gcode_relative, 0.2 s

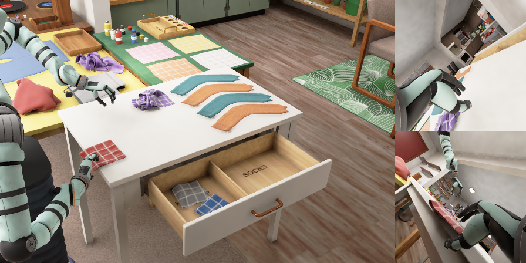R 334 -57 852, 54 54 -65, 46 46 76, 52, tips 13 7 105, 18 71 106, 3 71 105. L 508 183 967, 36 -22 -91, -78 46 -42, 23, tips 13 -22 104, 17 -57 106, 3 -57 105. Base. Camera -34 -1321 1853, 46 70 -55, 84 -54 2

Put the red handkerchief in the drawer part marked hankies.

T1 G91 G1 X9.3 Y8.7 Z-0.7 A0.0 B-0.2 C0.0 S52.2
T2 G91 G1 X0.0 Y0.0 Z0.0 A0.0 B0.0 C0.0 S22.9
